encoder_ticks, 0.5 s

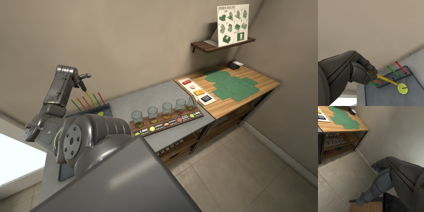R joints 34 121 -28 129 100 -48 28, 386 -389 1311, 0 0 -100, 100 0 0, 81, tips 13 -10 103, 18 89 104, 3 90 105, -11 90 102, -24 88 86. L joints -51 47 81 77 40 -70 31, 76 808 1131, 0 1 -100, -4 -100 -1, 0, tips 13 -33 104, 20 -42 106, 6 -47 106, -8 -35 51, -18 -34 46. Torso joints 918. Base. Head 50 48. Camera 100 61 1586, 43 51 -74, 76 -64 0
2439,3426,1732,3512,3185,1498,2363,81,13,-10,103,18,89,104,3,90,105,-11,90,102,-24,88,86,1469,2582,2966,2925,2507,1247,2404,0,13,-33,104,20,-42,106,6,-47,106,-8,-35,51,-18,-34,46,918,0,0,2048,2615,2595

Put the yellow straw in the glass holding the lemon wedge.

2439,3426,1733,3512,3187,1497,2363,81,13,-10,103,18,89,104,3,90,105,-11,90,102,-24,88,86,1418,2503,2953,3263,2634,1206,2309,0,13,-38,103,20,-41,105,5,-44,105,-8,-35,51,-18,-34,46,917,0,0,2048,2615,2595
